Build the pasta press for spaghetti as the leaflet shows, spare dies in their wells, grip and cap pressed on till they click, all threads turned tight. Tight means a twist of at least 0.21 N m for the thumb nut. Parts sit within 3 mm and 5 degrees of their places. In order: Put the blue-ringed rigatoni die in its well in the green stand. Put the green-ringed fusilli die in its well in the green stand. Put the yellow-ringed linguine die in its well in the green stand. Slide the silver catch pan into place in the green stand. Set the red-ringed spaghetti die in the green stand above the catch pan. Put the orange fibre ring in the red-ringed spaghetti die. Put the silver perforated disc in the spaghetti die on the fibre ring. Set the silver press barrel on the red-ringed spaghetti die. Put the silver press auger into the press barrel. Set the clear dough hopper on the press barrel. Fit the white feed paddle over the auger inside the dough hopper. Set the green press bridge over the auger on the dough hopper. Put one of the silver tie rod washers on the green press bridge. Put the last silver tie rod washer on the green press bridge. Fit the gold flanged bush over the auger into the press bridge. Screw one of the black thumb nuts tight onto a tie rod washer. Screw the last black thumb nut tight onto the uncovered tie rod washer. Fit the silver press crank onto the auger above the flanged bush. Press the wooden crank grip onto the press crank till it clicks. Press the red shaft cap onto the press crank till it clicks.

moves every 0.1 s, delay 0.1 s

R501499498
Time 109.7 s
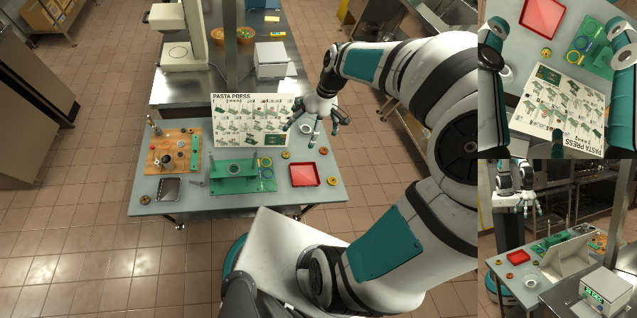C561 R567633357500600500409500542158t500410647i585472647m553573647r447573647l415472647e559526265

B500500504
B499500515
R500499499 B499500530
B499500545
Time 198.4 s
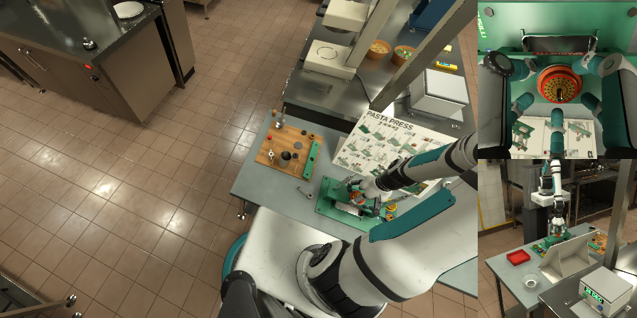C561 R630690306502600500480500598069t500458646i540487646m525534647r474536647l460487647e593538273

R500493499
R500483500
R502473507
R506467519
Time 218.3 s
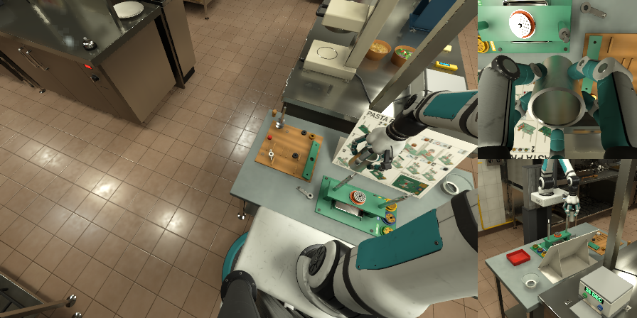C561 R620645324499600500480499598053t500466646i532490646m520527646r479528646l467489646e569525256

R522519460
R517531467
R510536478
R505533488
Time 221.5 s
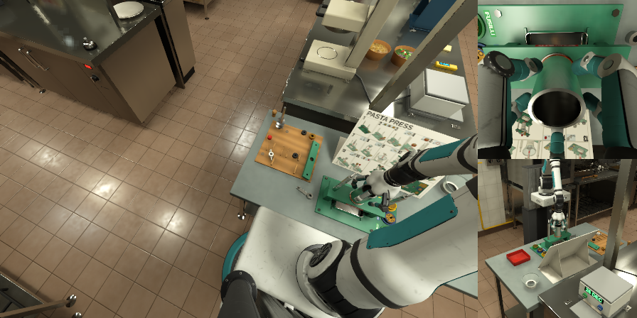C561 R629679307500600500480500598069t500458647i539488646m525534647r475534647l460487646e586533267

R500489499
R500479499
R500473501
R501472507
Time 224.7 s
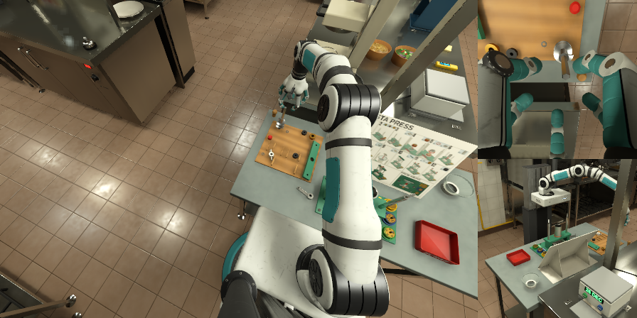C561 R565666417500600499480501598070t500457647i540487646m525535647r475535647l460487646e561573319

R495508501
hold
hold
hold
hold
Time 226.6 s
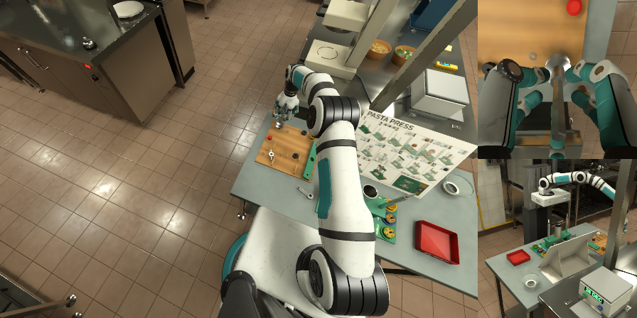C561 R563692418500600499481501598034t500474645i525492645m515520645r485520645l475492645e560587324

R500513498i499500502l501500502
R500505499i500500501m500499500r501499500l501500500
Rt500505498i495502498m496494497r504494497l506502498
Rt500501500i498501500m500499500r501500500l501500500
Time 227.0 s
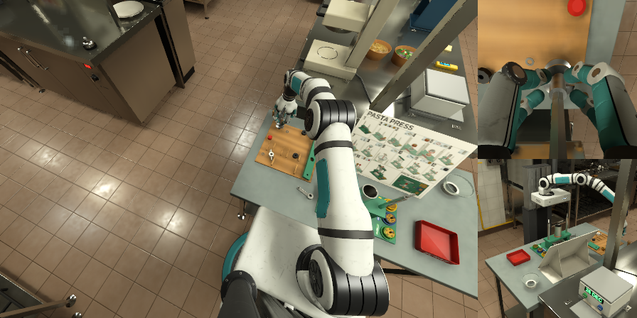C561 R563696418500600500481500598034t500475647i525492647m515520646r485520646l476492646e560590325

Rt500499500m501501500
Rt500500501m501501501r499501501l499500501
Rt500504501i497501501m498498501r502497501l503501501
Ri495501500l504502500
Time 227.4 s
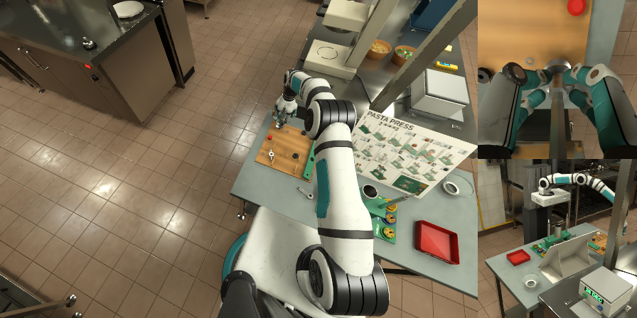C561 R563696418500600500481500598030t500477647i523493647m514519646r486519646l478493647e560590325

Rt500505500i495502500m497497500r503496500l505502500
Rt500506500i494502500m497496500r503495500l505502500
Rt500506500i495502500m497496500r503495500l505501500
Rt500501500i494502500m497496500r503495500l505502500
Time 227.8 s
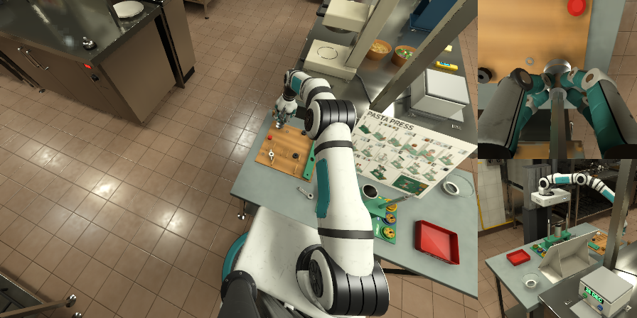C561 R563696418500600500481500598020t500483647i518494647m511515647r489515647l482494647e560590325

Rt500500499i499500499m500499499r501499499l506502499
Rt500506497i494502497m497495497r504495497l505502497
Rt500510495i490503493m494492494r506492494l509503494
R500498498t500511495i487504493m493490494r507490493l510503493
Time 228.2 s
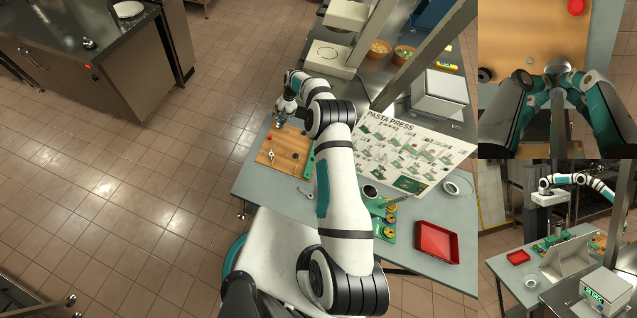C561 R563696418500600500481500598018t500483647i517495648m511514647r490514647l485495647e560590325

R500489498t500508496i489503494m494492495r506492494l508502495
R500478499i490503495r506492495
R501464500t500509496i489503494m494491494r507491494l509502495
R501453499i488504494m493490494r508490494l510503495
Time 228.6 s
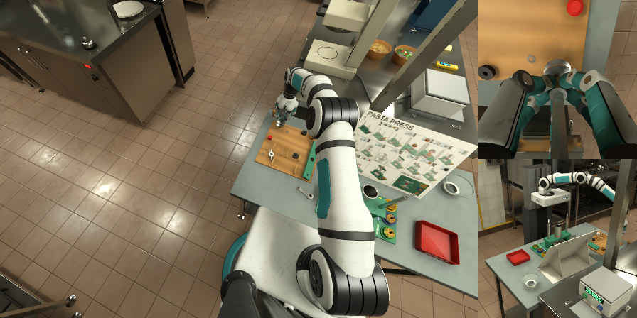C561 R563691417500600500481500598017t500484647i517495647m510514647r490513647l485495646e560587324

R501446498t500510495i486504493m492489493r508489493l512503494
R500444498
R500445499
R500449499
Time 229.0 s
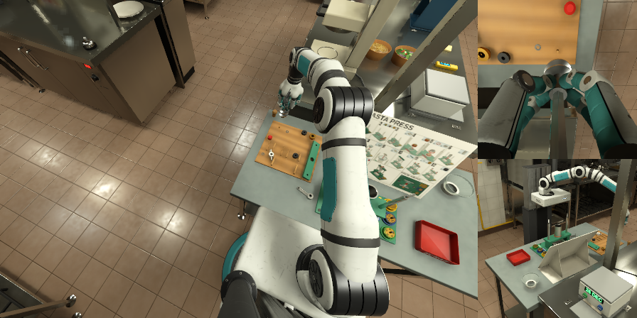C561 R563666417500600500481500598017t500484647i516495647m510514647r490513647l485495647e560574319

R501460499
R501472499
R501485498
hold
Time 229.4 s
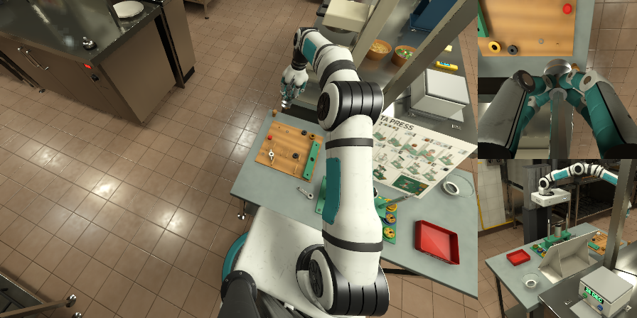C561 R563654417500600500481500598017t500484647i516495647m510514647r490513647l485495647e560570317

hold
hold
B500497500
B500489500
Rm493488493 B500477500
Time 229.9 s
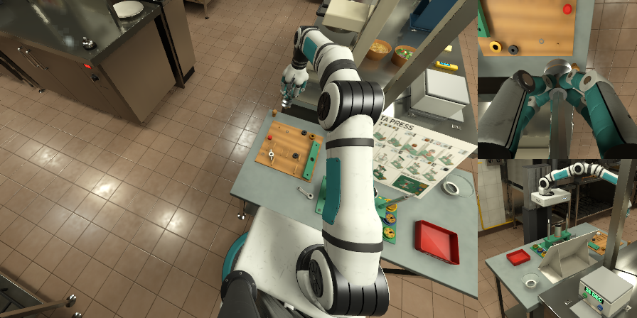C561 R563654417500600500481500598017t500484647i516495647m510514647r490513647l485495647e560570317

B500464500
B500453501
B500445501
B500439500
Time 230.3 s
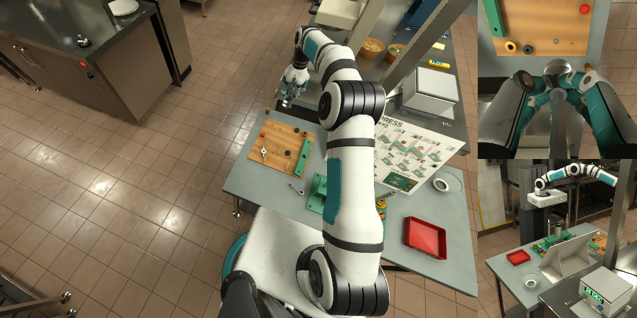C561 R564654417500600500481500598017t500484647i516495647m510514647r490513647l485495647e561569317

R499498499 B500436500
B500435501
B500437501
B500440500
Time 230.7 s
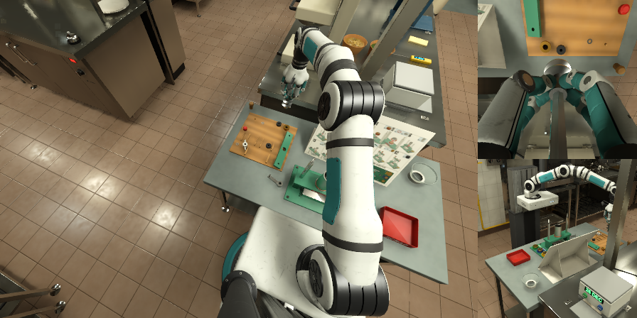C561 R563654417500600500481500598017t500484647i516495647m510514647r490513647l485495647e562570316

B500447500
Ri486504492m494488493r509490493l511504493 B500456501
B500466500
B499478500
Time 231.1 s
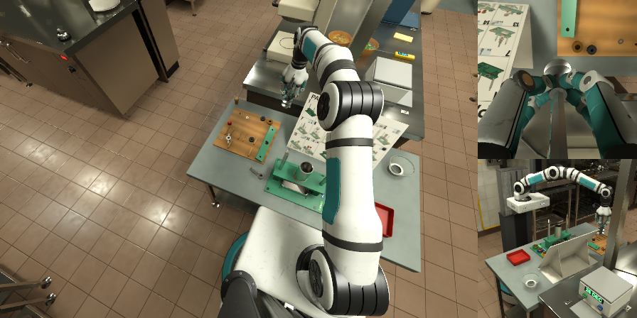C561 R562654418500600500481500598017t500484647i516495647m510514647r490513647l485495647e558570318

B499490500
hold
hold
hold
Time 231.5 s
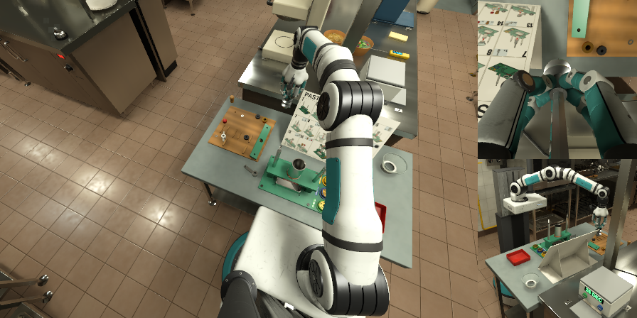C561 R563654418500600500481500598017t500484647i516495647m510514647r491513647l485496646e559570318

hold
hold
Ri486505492m493489494l511502494
hold
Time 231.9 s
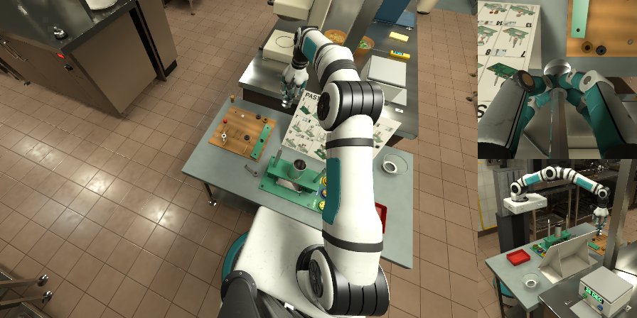C561 R563654417500600500481500598017t500484647i516495647m511514647r491514647l485496646e559570317

hold
R501487498
R501477496
R501471488
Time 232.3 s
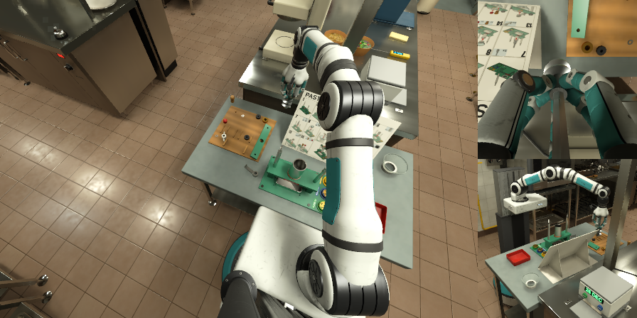C561 R563651417500600500481500598017t500484647i516495647m510514647r491514647l485495646e560568316

R502473476
R503476463m492489493r508489493
R503481453
R503485448
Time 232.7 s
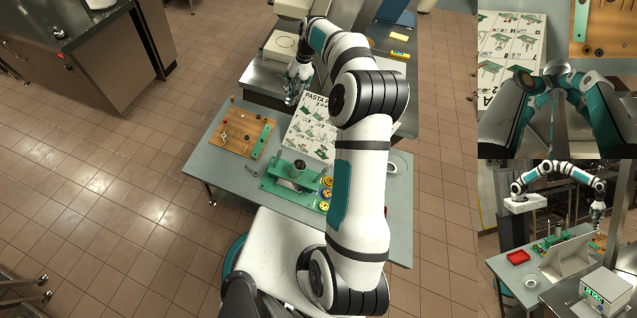C561 R563642408500600500481500598017t500484647i516495647m510514647r491513647l485495646e559556308

R504488447
R504491447
R504493447
R504495447
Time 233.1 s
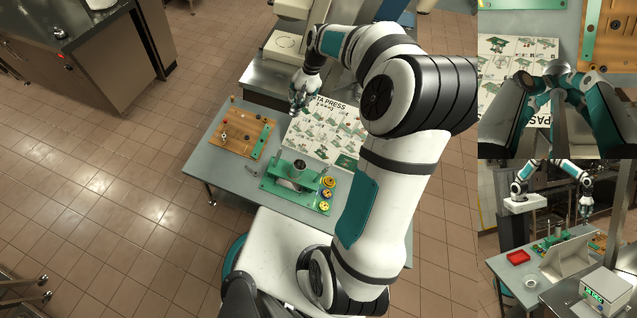C561 R564638387500600500481500598017t500484647i516495647m510514647r490513647l485495646e559539291

R503497447
R503499447
R504500447499499500500
R504502447m493488492r509490493l511503494
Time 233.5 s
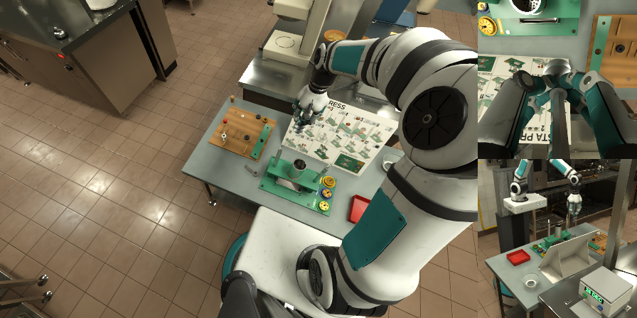C561 R565638362500600500481500598017t500484647i516495647m510514647r490513647l485495646e559528269

R504505449
R503509454
R502512463
R502513475
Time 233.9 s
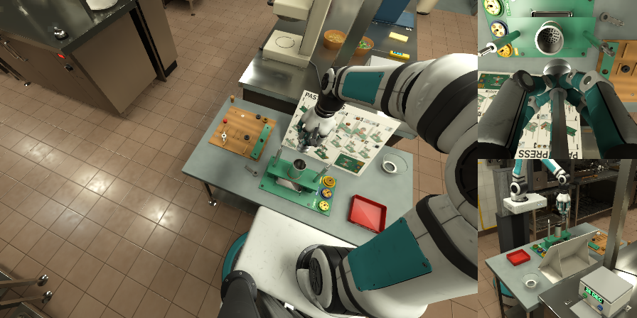C561 R566641344500600500480500598017t500484647i516495647m510514647r490513647l485495646e558524257

R501511486
R501507493
R501502497
hold
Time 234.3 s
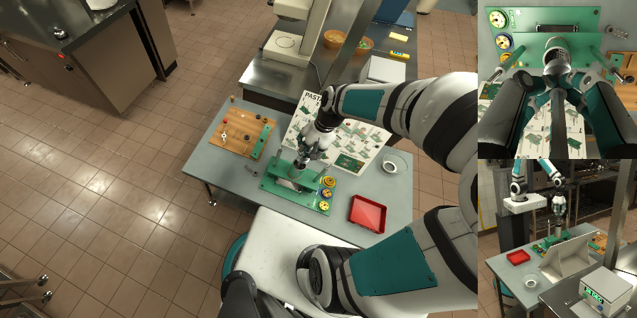C561 R567647336500600500480500598017t500484647i516495647m510514647r490513647l485495646e558524255

hold
R501504498499500501500
R502510498
R502511499500499501500
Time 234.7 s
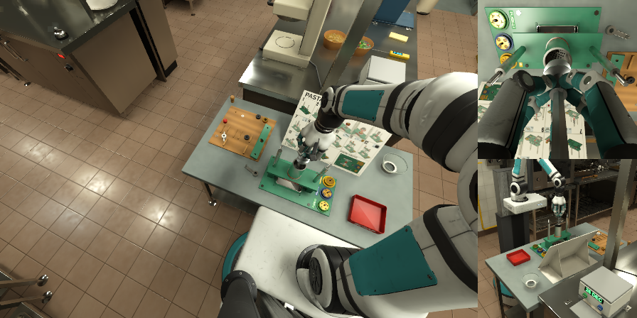C561 R567648336499600499480501598017t500484647i516495647m510514647r490513647l485495646e558524256

R501508499
R500505498
R500504498
hold
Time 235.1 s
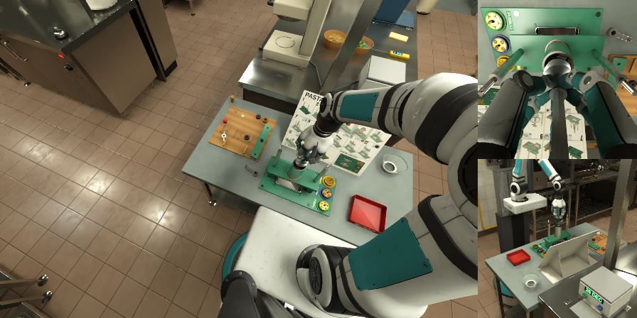C561 R567652336499600499479501598017t500484647i516495647m510514647r490513647l485495646e559525259

hold
hold
R501506499
R500515499
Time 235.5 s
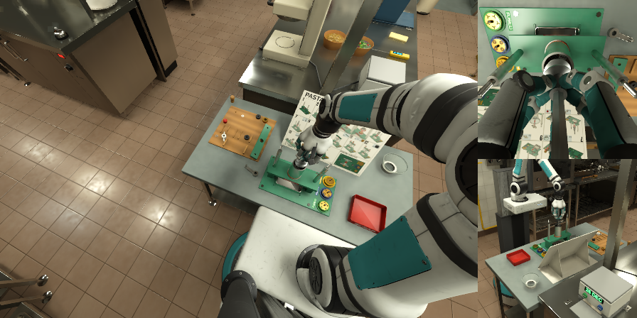C561 R567653336499600499479501598017t500484647i516495647m510514647r490513647l485495646e559525259

R500520498t501510495i485505491m493488493l510503495
R500520498
R501520498
R501519499
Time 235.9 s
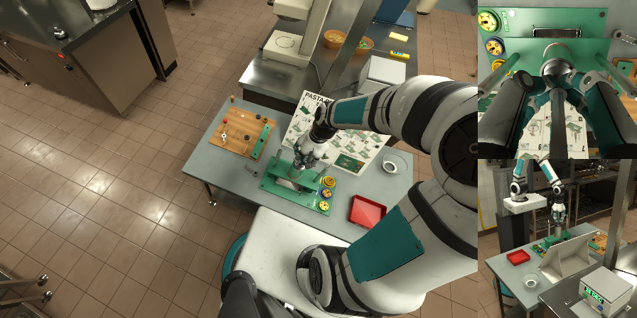C561 R567661336499600499479501598017t500484647i516495647m510514647r490513647l485495647e559526265

R501515499
R500509499
R500503498
hold
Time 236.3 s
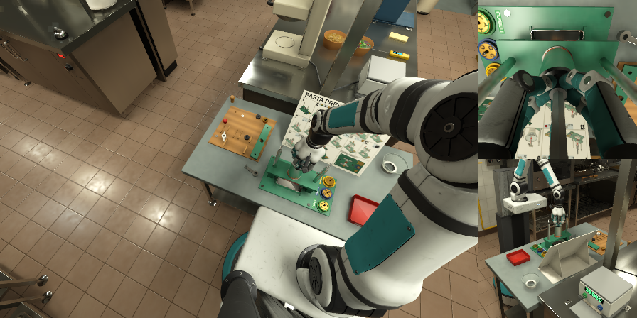C561 R567669336499600499479501598017t500484647i516495647m510514647r490513647l485495647e560529271

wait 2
R501501499t500505498i492502496m496494497r504495497l505502497
Rt500499500i499500500m500499500r500499500l501500500
Ri501500500m500501500r500501500l499500500
Rm500501500r500501500
Rt500499499i501500499m500501499r500501499l499500499
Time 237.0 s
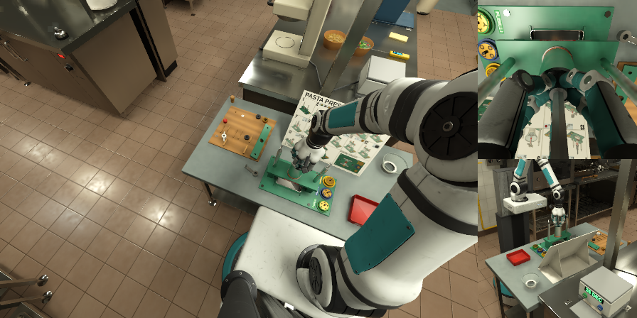C561 R567669336499600499479501598019t500483648i517495648m511515647r490514647l484495647e560529272

Rt500499500m501501500r499501500l499499500
Rt500495500i504499500m503504500r497504500l495498500
Rt500492500i508497500m506507500r495507500l492497501
Rt500490499i510496499m508510499r494508499l490497500
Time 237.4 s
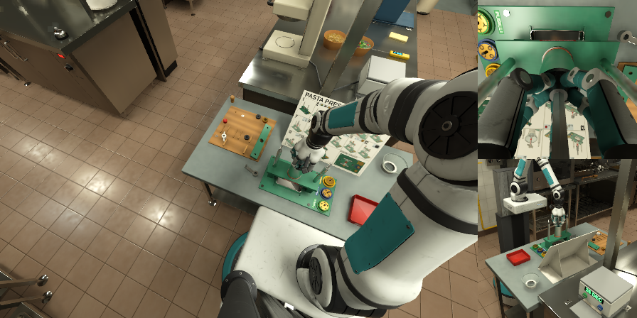C561 R567669336499600499479501598025t500480647i520494647m512518647r488516647l481494646e560529272

Rt500487500i510496500m508511500r492511500l487495501
Rt500483500i512496500m510513500r490514500l483494500
R500500498t500479500i515495500m511516500r487517500l479493500
Rt500486500i518494500m510513500r486518500l477493500
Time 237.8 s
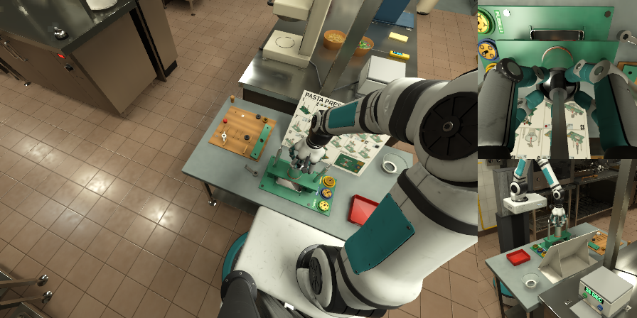C561 R567669336499600499479501598048t500468646i529491646m520527646r482525645l473491645e560529271

Rt500492500r492510500l487496500
R501499499t500494501i510497501m504506501r496506501l493498501
Rt500492501i508498501m504506501r497504501l495498501
Rt500490501i508497501m505508501r496506501l493498501
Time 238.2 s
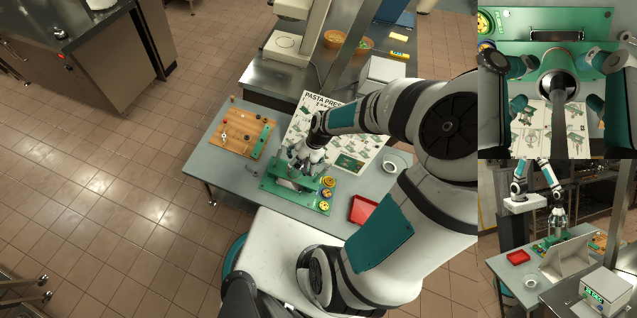C561 R567669336499600499479501598081t500453646i546485646m529540646r470540646l453485646e560529271

Rt500489500i510497500m506509500r495508500l491497500
Rt500489500i511496500m507509500r494509500l490497500
Rt500489500i511496500m507509500r493509500l489496500
Rt500489500i511496500m507509500r493509500l489496500
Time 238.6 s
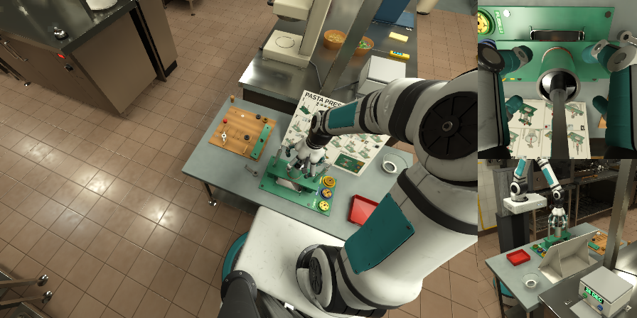C561 R567669336499600499479501598107t500439647i558481647m536550647r464549647l442481647e560529272

Rt500490500i509497500m506508500r494508500l490497500
hold
Rm501502500
Ri501500499
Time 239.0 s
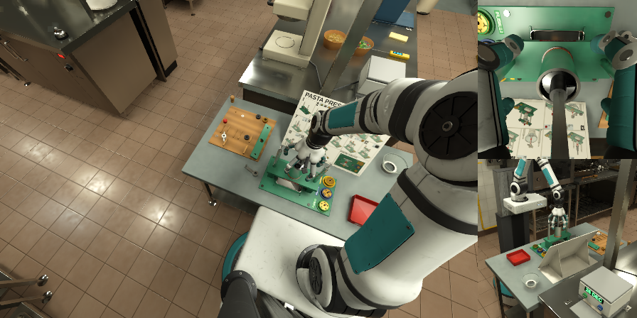C561 R567669336499600499479501598128t500428647i568478647m543559647r458558647l432478647e560529271

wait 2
Ri501500500
R500493499
R500483499
R501470499
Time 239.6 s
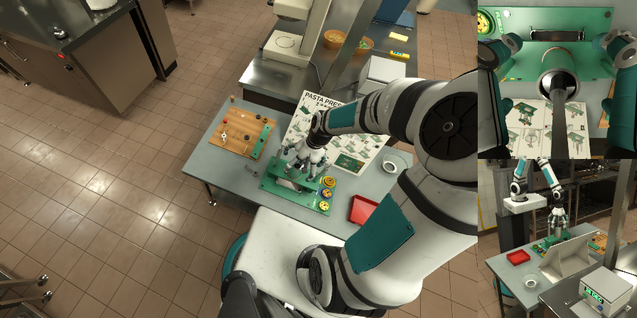C561 R567667336499600499479501598129t500427647i570478647m543559647r457558647l431478647e560528269

R501459498
R502454498
R504457497
R513464492
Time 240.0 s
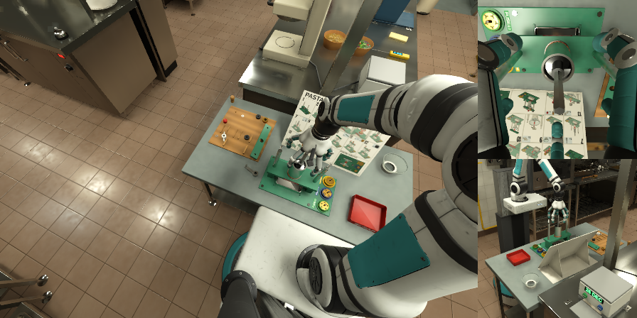C561 R567653336499600499479500598130t500427647i570478647m543559647r457558647l431478647e559525259

R527473484
R540482477
R546489475
R549495477
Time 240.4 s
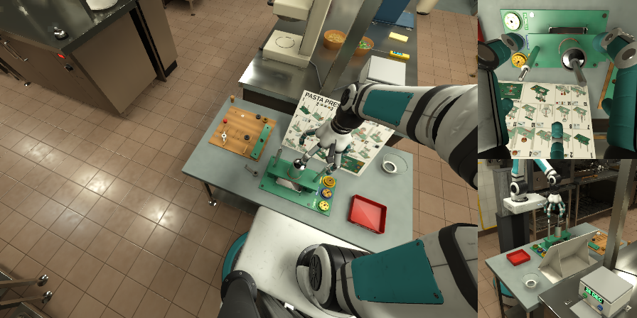C561 R577640330498600499479500598130t500427647i570478647m543559647r457558647l431478647e558523247

R551500479
R552504481
R553506484
R554508487
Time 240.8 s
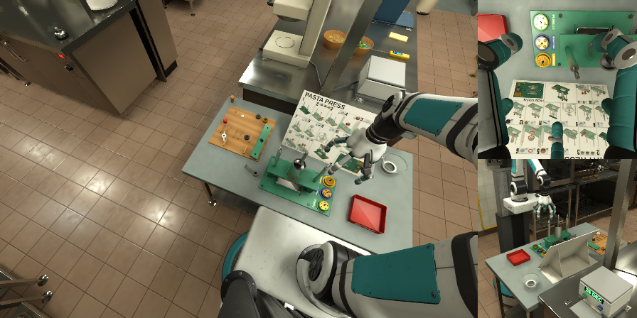C561 R598640321498600499479500598130t500427647i570478647m543559647r457558647l431478647e559523245

R554510491500501499500
R554512494
R554513498
R554515502500500498500
